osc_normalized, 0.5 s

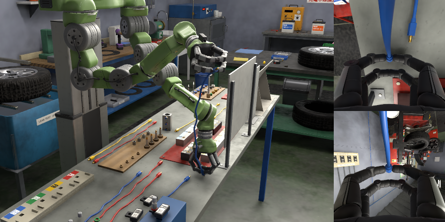R 686 -307 492, 71 -65 -26, 67 74 -1, 9, tips 17 -13 131, 18 12 130, -18 5 131, -18 -5 131. L 599 -126 9, 9 -14 -99, -99 9 -10, 9, tips 18 12 130, 18 -13 131, -18 -5 128, -18 5 128. Base. Camera 1017 -1312 720, -42 84 -34, 89 45 1

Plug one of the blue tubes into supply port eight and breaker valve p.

[-0.010, -0.021, -0.080, 0.085, 0.085, -0.124, 1.00, 0.000, 0.000, 0.000, 0.000, 0.000, 0.000, 0.000, 0.000, 0.000, 0.000, 0.000, 0.000, -0.003, 0.006, 0.083, 0.001, 0.001, 0.006, 1.00, 0.000, 0.000, 0.000, 0.000, 0.000, 0.000, 0.000, 0.000, 0.000, 0.000, 0.000, 0.000, 0.000, 0.000, 0.000]
